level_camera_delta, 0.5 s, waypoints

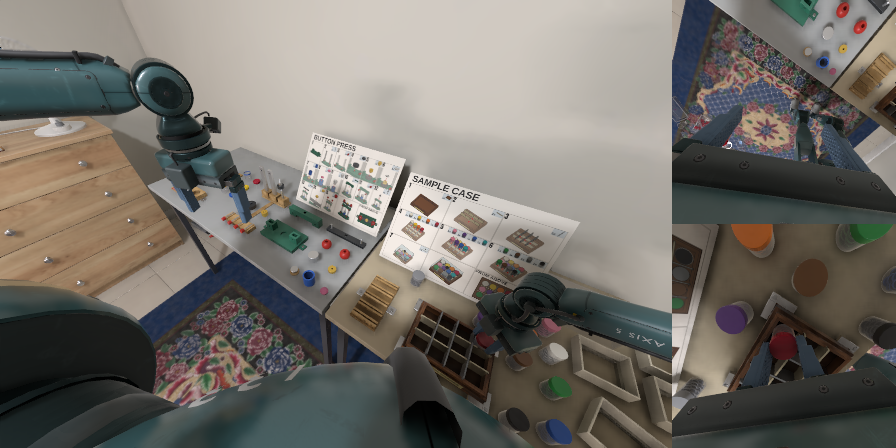R 358 569 207, -1 100 0, 16 0 -99, 34. L -230 278 341, 0 100 0, 96 0 -28, 110. Base. Head 16 43. Camera 1406, 0 68 73, 100 0 0

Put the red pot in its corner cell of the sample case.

R500500500500500500514
